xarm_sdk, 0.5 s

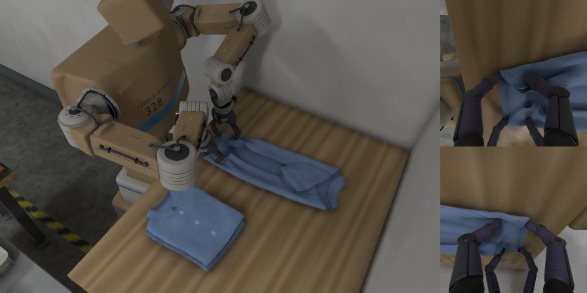R 267 -14 817, 3 34 -94, -100 9 0, 40, tips 0 -28 146, 0 28 146. L 276 98 818, 1 9 -100, 100 -9 0, 40, tips 0 29 146, 0 -28 147. Base. Camera 622 -723 1744, -28 61 -74, 92 39 -2
right.set_servo_cartesian([266.9, -14.4, 817.2, -179.7, 19.9, -95.0])
right.set_gripper_position(271)
right.move_thumb(0.0, -28.4, 145.8)
right.move_index(0.0, 28.4, 146.3)
left.set_servo_cartesian([275.7, 98.1, 817.8, 179.9, -5.2, 84.8])
left.set_gripper_position(271)
left.move_thumb(0.0, 28.6, 145.8)
left.move_index(0.0, -28.2, 146.6)
base.move(0.0, 0.0, 0.0)

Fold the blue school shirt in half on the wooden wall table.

right.set_servo_cartesian([270.7, -14.5, 815.3, -180.1, 19.8, -95.1])
right.set_gripper_position(175)
right.move_thumb(0.0, -21.1, 146.1)
right.move_index(0.0, 20.7, 146.6)
left.set_servo_cartesian([279.3, 97.7, 815.5, 180.1, -5.1, 84.7])
left.set_gripper_position(175)
left.move_thumb(0.0, 22.0, 145.8)
left.move_index(0.0, -19.7, 146.6)
base.move(0.2, -0.1, 0.0)
